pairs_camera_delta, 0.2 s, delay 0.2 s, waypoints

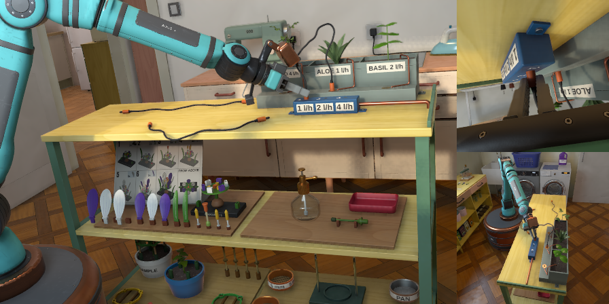R 215 -172 1473, 91 34 23, -13 -29 95, 12. Camera 1154, -14 -94 -31

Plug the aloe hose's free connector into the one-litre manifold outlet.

position x=+0 y=-2 z=-1 rotation rx=-0.1 ry=+0.1 rz=+0.1 grip=+12
